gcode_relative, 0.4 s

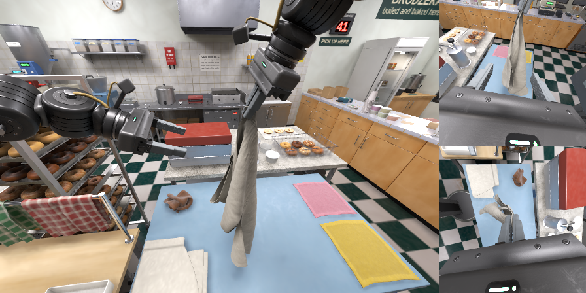R 466 -156 1547, 33 28 -90, 94 -1 34, 4. L 475 14 1481, 6 -91 -42, -99 0 -14, 80. Base. Head -12 32. Camera 139 -18 1662, 83 -17 -52, -20 -98 0

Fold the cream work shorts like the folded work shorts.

T1 G91 G1 X0.0 Y0.0 Z0.0 A0.0 B0.0 C0.0 S0.0
